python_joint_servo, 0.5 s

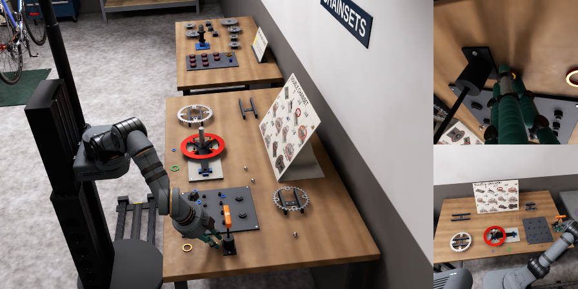R joints 69 -10 47 83 18 65 -40, 469 -441 21, 41 25 -88, -74 -47 -48, 21. Torso joints 718. Base. Camera 448 -1403 1070, 4 82 -57, 100 -8 -5
arm.servo_j([1.196, -0.182, 0.826, 1.448, 0.317, 1.135, -0.701])
arm.gripper.move(0.021)
torso.move(0.718)
base.move(0.000, 0.000, 0.000)

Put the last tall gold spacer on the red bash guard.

arm.servo_j([1.190, -0.214, 0.711, 1.402, 0.161, 1.367, -0.764])
arm.gripper.move(0.017)
